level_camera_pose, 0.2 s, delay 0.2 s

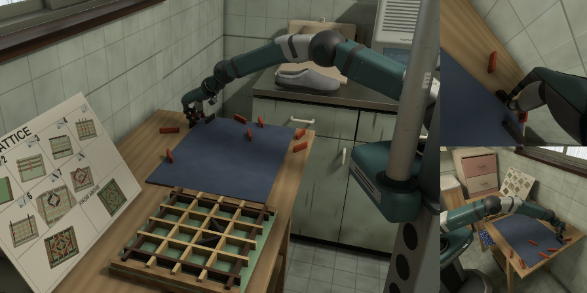R -86 637 1466, 2 98 22, -93 -7 37, 0, tips 15 37 125, 16 57 126, 6 43 74. Base. Camera 662, 1 45 89, 100 -1 0
R478659616502598522407493537000t500500500i500500500m500500500 B500500500

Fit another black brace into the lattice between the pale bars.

R478658616501598522407493537000t501509496i502491496m500500495
